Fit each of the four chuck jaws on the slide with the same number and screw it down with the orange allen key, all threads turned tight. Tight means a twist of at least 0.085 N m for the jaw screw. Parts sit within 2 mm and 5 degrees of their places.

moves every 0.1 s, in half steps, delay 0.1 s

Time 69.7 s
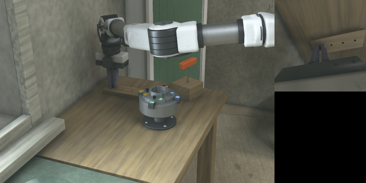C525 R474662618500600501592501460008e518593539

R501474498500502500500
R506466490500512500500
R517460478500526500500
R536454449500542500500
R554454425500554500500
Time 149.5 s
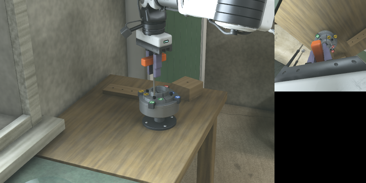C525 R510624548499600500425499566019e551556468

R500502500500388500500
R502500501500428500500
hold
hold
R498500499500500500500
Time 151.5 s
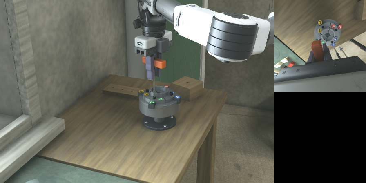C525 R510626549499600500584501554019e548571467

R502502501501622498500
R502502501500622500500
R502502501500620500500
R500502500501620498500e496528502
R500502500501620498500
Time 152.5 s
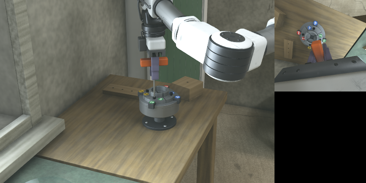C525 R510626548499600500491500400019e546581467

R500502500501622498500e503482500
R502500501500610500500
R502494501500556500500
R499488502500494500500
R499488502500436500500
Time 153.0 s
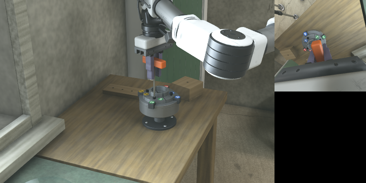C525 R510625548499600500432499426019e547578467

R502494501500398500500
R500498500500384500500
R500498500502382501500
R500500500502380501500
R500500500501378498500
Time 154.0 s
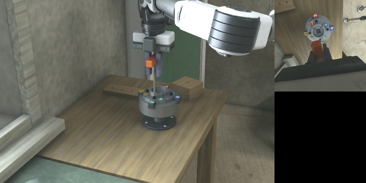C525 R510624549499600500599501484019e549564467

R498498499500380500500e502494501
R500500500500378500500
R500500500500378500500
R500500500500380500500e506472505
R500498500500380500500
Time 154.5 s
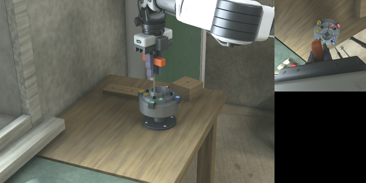C525 R509624549499600500558500582019e550559468

R500500500500380500500
R500500500500380500500e505478504
R500500500500378500500e502490501
R500500500500378500500e497512497
R501500498500380500500
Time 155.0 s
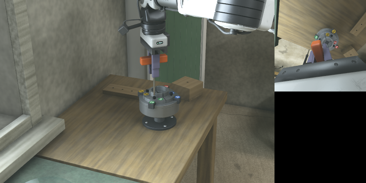C525 R510624549499600500451499587019e551555468

R500500500500380500500e500502500
R500500500500380500500e497506500
R500504500500390500500
R500508500500444500500
R500508500500508500500
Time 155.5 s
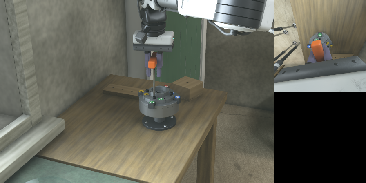C525 R510625549499600501401499514019e551554469

R500506500500566500500
R500504500500602500500e492536493
R499502502500618500500
R499500502500620500500
R499502502501620498500
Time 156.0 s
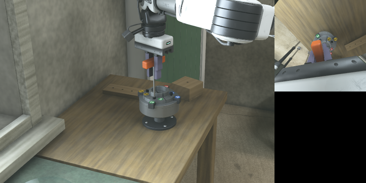C525 R509625548499600500447500585019e549562468

R500502500503620500500
R500502500502620501500e500514497
R502502501500620500500
R500502503500620500500
R499502502501622498500
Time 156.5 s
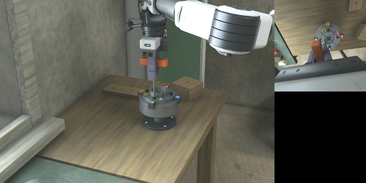C525 R510626549499600499553501585019e548567467

R500502500501622498500
R502502501501620498500
R502502501500620500500
R502502501501620498500
R502502501501620498500
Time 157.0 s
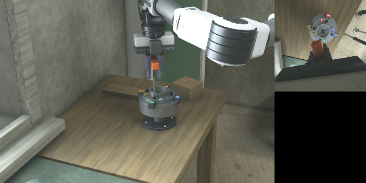C525 R510626549499600500599501489019e547573467

R502502501501620498500
R502502501501620498500
R502502501501620498500
R502502501501620498500e496528502
R502502501500622500500
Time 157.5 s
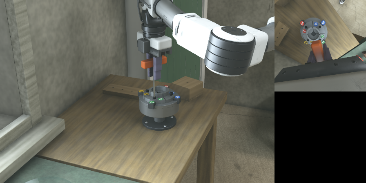C525 R510626548499600500535500406019e547578466

R502502501500622500500
R499502502501620498500
R499502502500620497500
R500502503500612500500
R502502501500572500500
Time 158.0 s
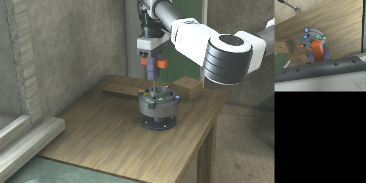C525 R510626548499600500432499426019e546582467

hold
hold
hold
R500494500501504498500
R500490500501498498500
R500488500502458501500
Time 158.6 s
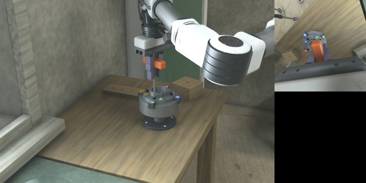C525 R510625548499600500423499436019e546582467

R500492500502412501500
R500496500500390500500e503488497
R498500499500386500500
R500500500500386500500
R500500500501386498500
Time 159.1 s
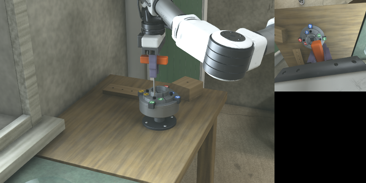C525 R510624548499600500497500400019e547578466

R500500500501386498500
R500500500500386500500
R500500500500386500500e503484500
R500500500500386500500
R500500500500386500500
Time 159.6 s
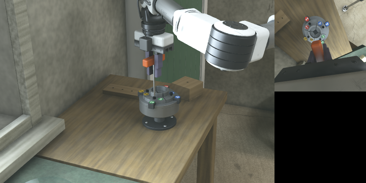C525 R510624549499600501586501449019e548573466

R500500500500386500500
R500500500500386500500
R498498499500386500500
R498500499500386500500e504480501
R500500500500386500500
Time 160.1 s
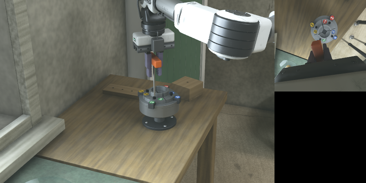C525 R509624548499600500587501550019e549566467

R500500500500388500500
R500498500500388500500
R500500500500386500500
R500500500500386500500
R500500500500386500500e506472505
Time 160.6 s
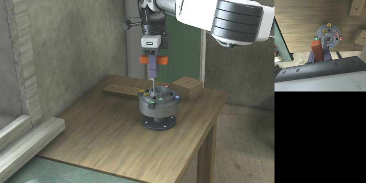C525 R509624548499600500500500600019e551558468

R500500500500386500500
R500500500500386500500e502494501
R500500500500386500500e498508499
R500502500500386500500
R500502500500396500500
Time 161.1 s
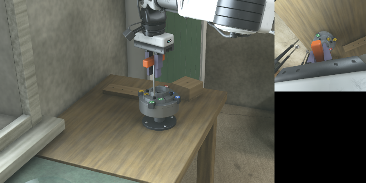C525 R509624548499600501413499549019e551555468

R501506498500448500500
R501508498500510500500
R500506500500564500500
R500502500500598500500
R500502500500612500500e491540492
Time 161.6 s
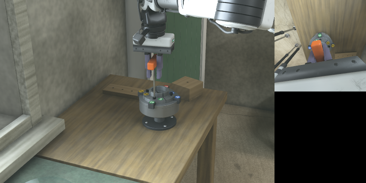C525 R510626548499600501411499546019e551556468

R500502500500614500500
R500502500500616500500
R500502500500616500500
R500502500500616500500
R500502500500616500500e497512500
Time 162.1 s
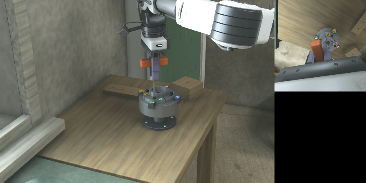C525 R510626548499600500498500600019e549565467

R500502500500616500500
R500502500500616500500
R500502500500616500500
R502502501500614500500
R502502501500614500500
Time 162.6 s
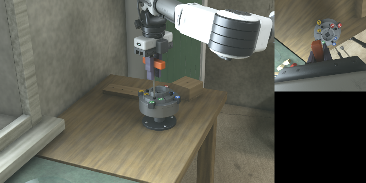C525 R510626548499600501587501550019e549569466

R500502500498616499500
R500502500498616499500
R500502500500616500500
R500502500501616498500
R500502500500616500500
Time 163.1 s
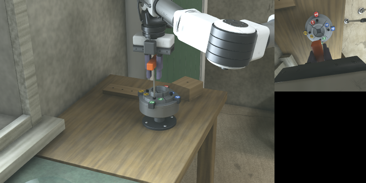C525 R510626548499600500585501448019e547575466

R500502500500616500500
R500502500500616500500
R500502500500614500500
R500502500500614500500
R500502500500606500500e497524500
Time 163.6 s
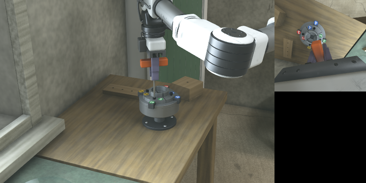C525 R510626548499600500495500400019e547579466

R500502500500594500500
R500502500500572500500
R500502500500548500500
R500502500500526500500
hold
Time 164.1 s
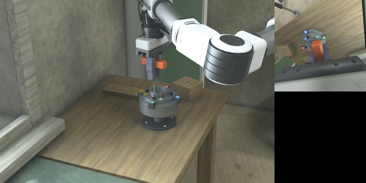C525 R510626548499600500434500425019e546582466

hold
R500496500500494500500
R500488500500482500500
R500476500500444500500
R502474501500404500500
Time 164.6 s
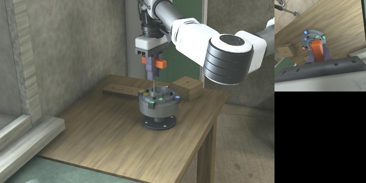C525 R510624548499600501441500419019e547580466

R503484503500386500500
R506494502500382500500
R510500504500382500500
R516500506500382500500
R520500507501382498500
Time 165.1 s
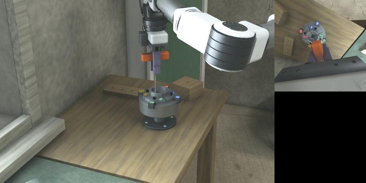C525 R511622549499600500542501409019e547572466

R522500508501382498500
R523500510500382500500
R526500510500382500500
R525500508500382500500
R525498508500382500500
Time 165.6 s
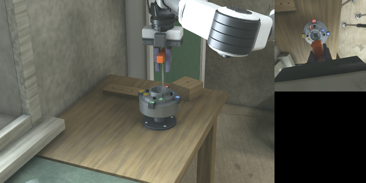C525 R518622552499600500600501495019e549564467

R522498508500382500500
R518500507500382500500
R512500505500382500500
R509500502500382500500e506488502
R504506501500382500500e500510497
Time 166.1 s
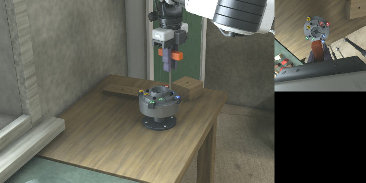C525 R522622554499600500550500586019e552554468

R500512500500382500500
R500510500500382500500e497504500
R500506500500392500500e498508499
R500508500500446500500
R500508500500508500500
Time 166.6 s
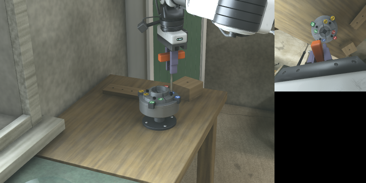C525 R523624554499600500453499588019e552556468

R502504501500564500500
R500502500500596500500
R500502500500610500500
R500502500500612500500
R500502500500612500500e494524498
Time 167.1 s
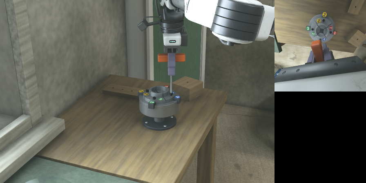C525 R523625554499600500523500597019e550563467

R500502500500612500500
R500502500500612500500
R500502500500612500500
R500502500498612499500
R500502500498612499500
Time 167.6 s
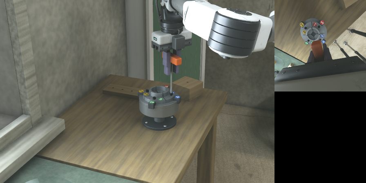C525 R523625554499600500596501529019e548569467

R500502500500612500500
R500502500501612498500
R500502500500612500500
R500502500500612500500
R500502500500612500500
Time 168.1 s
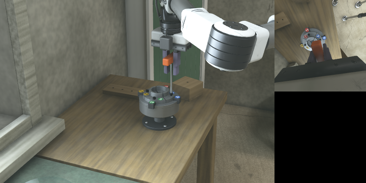C525 R523625554499600500574501432019e547576466

R500502500498612499500
R500502500500612500500
R500502500500612500500
R500502500500612500500e503490497
R500502500500612500500
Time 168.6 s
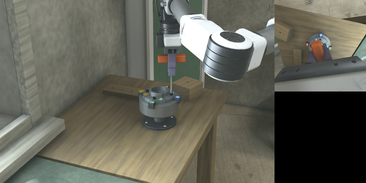C525 R523625553499600500479500402019e546579467

R500502500500612500500
R500502500500606500500
R500502500500568500500
hold
hold
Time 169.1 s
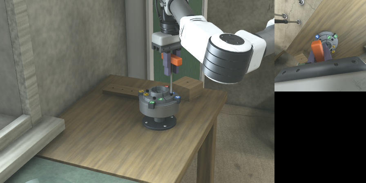C525 R523625553499600501414500448019e546581467

hold
R500494500500504500500
R500488500500500500500
R500488500500458500500
R500494500500412500500
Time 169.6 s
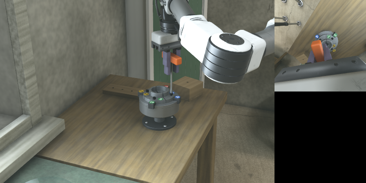C525 R523624553499600501416500446019e546580467

R500498500500390500500
R500500500500386500500
R502500501500386500500
R500498500500386500500
R500498500500386500500
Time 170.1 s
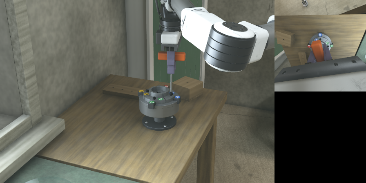C525 R523623554499600500501500400019e547572467

R500500500501386498500
R500500500501386498500
R498500499500386500500
R500500500500386500500
R500500500500386500500
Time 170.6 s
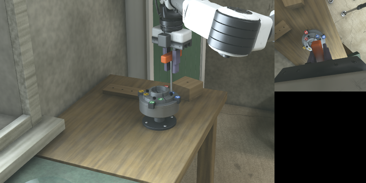C525 R523623554499600500588501452019e549564467

R500500500500386500500
R500500500500386500500
R500500500500386500500
R500500500500386500500e505484504
R500498500500386500500e500500500
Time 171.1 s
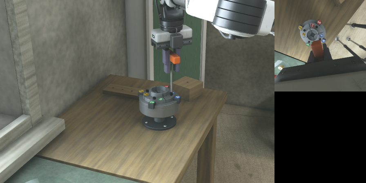C525 R523623554499600500585500553019e552555468

R500500500500388500500
R500500500500388500500e499504502
R500500500500386500500e499504502
R500500500500386500500e499502502
R500498500500386500500e499502502
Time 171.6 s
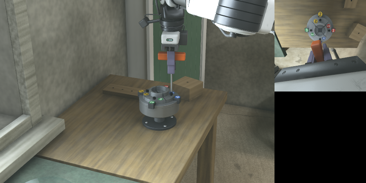C525 R523623554499600501496499600019e552555468

R500500500500386500500
R498500499500386500500e499504502
R500502500500386500500e497506500
R500504500500396500500
R500506500498448499500
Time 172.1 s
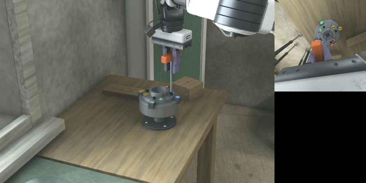C525 R523624554499600501411499546019e552554468

R501508498498510499500
R500506500500566500500
R500502500500602500500e490540494
R500500500500616500500
R500500500500618500500
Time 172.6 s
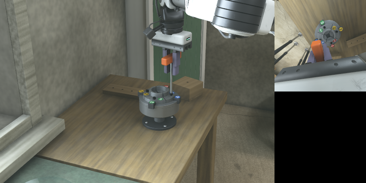C525 R523625554499600500436500577019e550560467

R500502500500620500500
R500502500500620500500e496516499
R500502500501618498500
R500502500501618498500
R500502500500620500500
